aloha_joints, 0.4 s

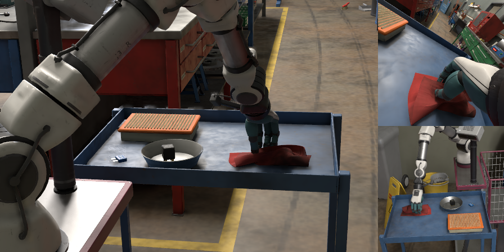R joints -41 46 21 98 -126 -2 101, 617 505 18, 1 5 -100, 24 97 5, 19, tips 15 30 124, 21 64 125, 4 63 126, -13 65 122. Camera 727 -924 576, -18 93 -32, 98 18 -3
[-0.707, 0.801, 0.368, 1.717, -2.200, -0.029, 1.758, 0.20, 0.015, 0.030, 0.124, 0.021, 0.064, 0.125, 0.004, 0.063, 0.126, -0.013, 0.065, 0.122]

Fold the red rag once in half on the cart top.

[-0.618, 0.833, 0.491, 1.735, -2.225, 0.046, 1.720, 0.17, 0.015, 0.032, 0.124, 0.021, 0.061, 0.125, 0.004, 0.060, 0.125, -0.013, 0.062, 0.122]
